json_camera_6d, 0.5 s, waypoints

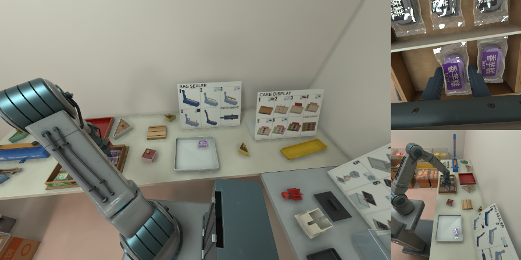R -469 163 782, 1 70 72, -4 -72 70, 38. Base. Head -86 46. Camera 722, 0 -70 -72
{"arm": {"position": [-0.469, 0.163, 0.782], "rotation": [-0.999, 0.034, -0.022, -0.040, -0.718, 0.695], "gripper": 0.038}, "base": [0.000, 0.000, 0.000], "head": [-1.498, 0.800]}

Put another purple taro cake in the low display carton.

{"arm": {"position": [-0.469, 0.182, 0.800], "rotation": [-0.999, 0.039, -0.027, -0.047, -0.717, 0.695], "gripper": 0.036}, "base": [0.000, 0.000, 0.000], "head": [-1.498, 0.800]}
